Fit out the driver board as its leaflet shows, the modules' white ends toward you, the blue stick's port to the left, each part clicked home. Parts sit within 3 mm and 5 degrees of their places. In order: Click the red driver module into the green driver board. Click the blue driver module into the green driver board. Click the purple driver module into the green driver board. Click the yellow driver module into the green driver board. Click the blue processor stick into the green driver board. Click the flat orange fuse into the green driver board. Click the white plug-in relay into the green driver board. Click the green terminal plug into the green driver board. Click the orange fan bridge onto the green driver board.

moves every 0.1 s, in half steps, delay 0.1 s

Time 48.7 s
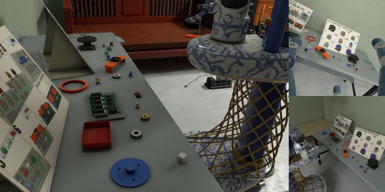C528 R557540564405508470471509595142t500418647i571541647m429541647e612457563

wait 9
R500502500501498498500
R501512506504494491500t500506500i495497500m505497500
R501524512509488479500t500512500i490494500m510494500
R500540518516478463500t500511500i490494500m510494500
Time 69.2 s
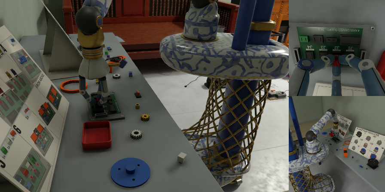C528 R466596427502600501478501402009t500486647i511507646m490505646e496485483

R500518502t500507496m505498498
R500522500
R502520500
Rt500507498i492495497m507496497
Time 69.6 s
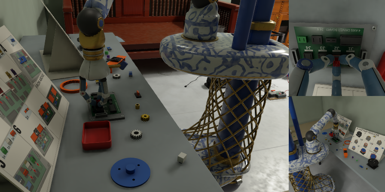C528 R466597427502600499478499402009t500486646i511506645m491505645e496485484

hold
R500514502t500506498i494496498m506498498
R500508502
R502504501
R502500500i493496496m506497497
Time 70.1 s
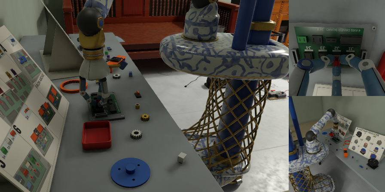C528 R466597427502600499478499402009t500486646i511507646m491505645e496485484

R502498500t500507497i492495495m507496496e495502505
hold
hold
hold
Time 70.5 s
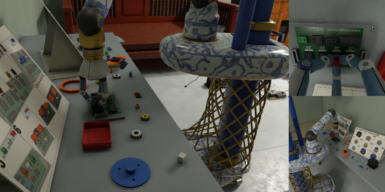C528 R466597427502600499478500402009t500486647i511507646m490505646e496485484

Rt500503498i496497498m504498498
Rt500501500i500500501m501500500
Rt500499500i501500500m499500500
Rt500498500i501501500m499501500
Ri502501499m498501499
Rt500499500
Rm499501500
hold
R498494500
R498486500
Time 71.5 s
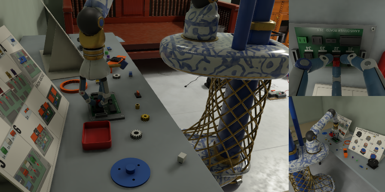C528 R466596427502600499478500402015t500483647i513508646m487507646e496485484

R500476500
R500468502m499501500
R500470500i501500501
R500484500m498501501
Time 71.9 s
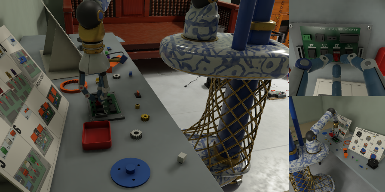C528 R466591427502600499478499402016t500483647i513508646m487507646e497483486

hold
Ri501500500m499501501
hold
R506496507497504505500t500495500i505503500m495503500
R515488521488512511500t500493500i506504500m494504500
